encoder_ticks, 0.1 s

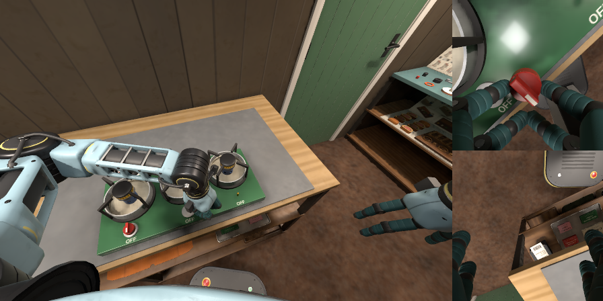R joints 94 107 -84 144 -83 97 127, 270 -340 224, 0 -1 -100, 0 100 -1, 112, tips 19 -66 131, 19 66 131, -19 66 131, -19 -66 131. L joints 74 43 -93 133 -108 88 -21, 304 108 100, 1 -1 -100, -37 -93 1, 26, tips 18 18 130, 19 -23 131, -19 -5 130, -19 5 130. Torso joints 735. Base. Camera 122 21 611, 64 7 -77, 11 -99 1
3114,3270,1090,3683,1105,3148,3489,112,19,-66,131,19,66,131,-19,66,131,-19,-66,131,2891,2543,987,3561,816,3044,1804,26,18,18,130,19,-23,131,-19,-5,130,-19,5,130,735,0,0,2048

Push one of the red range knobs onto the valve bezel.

3120,3263,1099,3701,1113,3156,3515,112,19,-66,131,19,66,131,-19,66,131,-19,-66,131,2890,2567,986,3578,811,3037,1798,11,18,8,126,19,-5,124,-19,10,122,-19,-10,121,735,-9,22,2065
